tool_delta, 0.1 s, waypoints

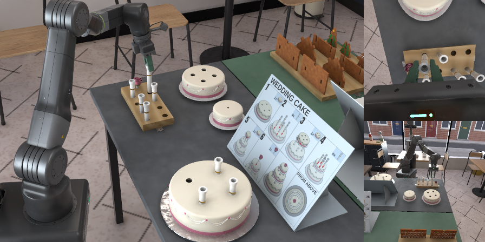R -120 981 1673, 16 98 7, 38 0 -93, 24. Base. Camera 1913, 0 60 80, 100 0 0

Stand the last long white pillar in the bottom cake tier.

R510516430500500500495
